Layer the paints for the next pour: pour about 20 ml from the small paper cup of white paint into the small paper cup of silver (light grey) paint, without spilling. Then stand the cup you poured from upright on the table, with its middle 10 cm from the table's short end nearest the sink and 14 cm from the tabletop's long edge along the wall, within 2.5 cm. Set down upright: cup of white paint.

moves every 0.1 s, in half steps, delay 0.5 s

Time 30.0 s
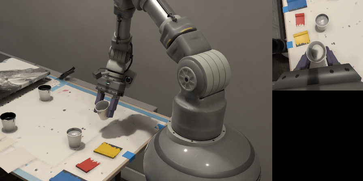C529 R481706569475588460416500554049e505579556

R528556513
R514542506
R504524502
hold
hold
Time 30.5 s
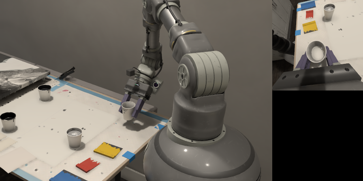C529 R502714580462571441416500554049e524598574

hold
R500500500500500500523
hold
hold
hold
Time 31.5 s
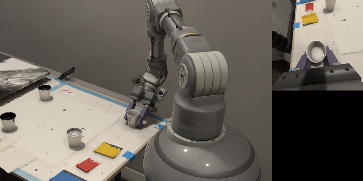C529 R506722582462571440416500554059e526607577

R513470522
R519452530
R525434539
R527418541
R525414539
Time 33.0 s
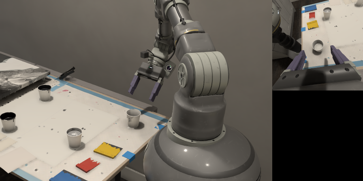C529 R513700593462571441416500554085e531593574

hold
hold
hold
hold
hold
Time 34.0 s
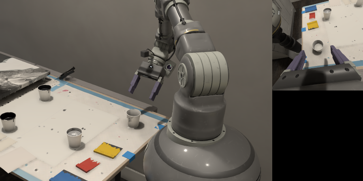C529 R513699593462571440416500554085e531593574

hold
hold
hold
hold
hold
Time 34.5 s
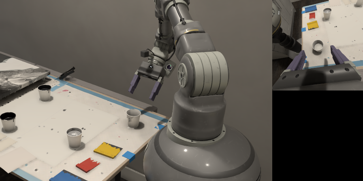C529 R513699593462571440416500554085e531593574

done
